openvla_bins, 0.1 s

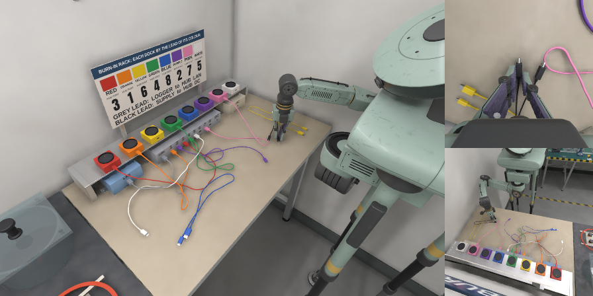R 252 -59 1122, 0 74 67, -100 -3 4, 10. Base. Camera 1582, -1 -74 -67

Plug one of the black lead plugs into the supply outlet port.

126 122 126 128 135 134 0 128 128 128
